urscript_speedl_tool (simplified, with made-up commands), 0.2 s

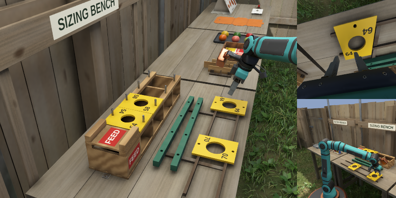R 366 641 1175, -30 95 12, -37 -1 -93, 46. Camera 718, -1 50 86, 100 2 0

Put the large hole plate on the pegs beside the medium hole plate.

speedl(in_tool([0.014, -0.008, 0.021, 0.00, 0.00, 0.00]), a=5)
rq_move(148)
